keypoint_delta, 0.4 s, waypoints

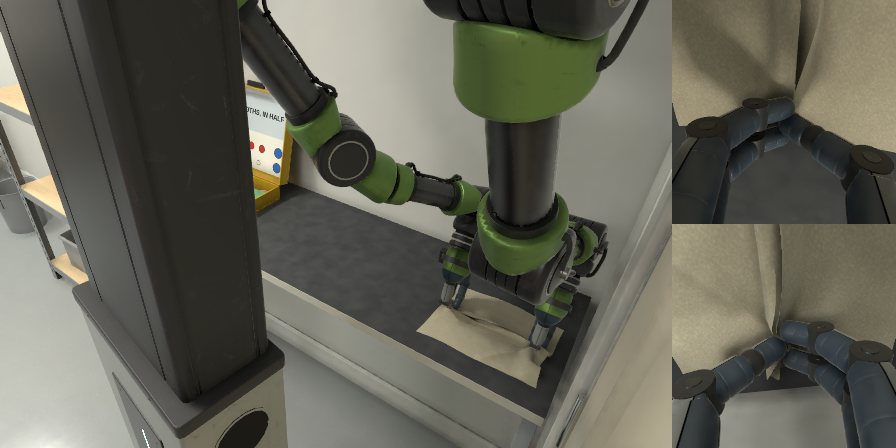R 420 695 641, 2 100 4, 59 -5 81, 0, tips 0 -7 142, 12 6 144, -12 6 144. L 269 695 757, 3 100 4, -59 5 -81, 0, tips 0 5 142, 12 -1 144, -12 -2 144. Base. Camera 718, 1 54 84, 100 -2 0

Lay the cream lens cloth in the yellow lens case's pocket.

R491482489517499523517494522t500508496i500494498m500492497 L491482489515499521515494521t500500501i500502500m500501501 B500500500
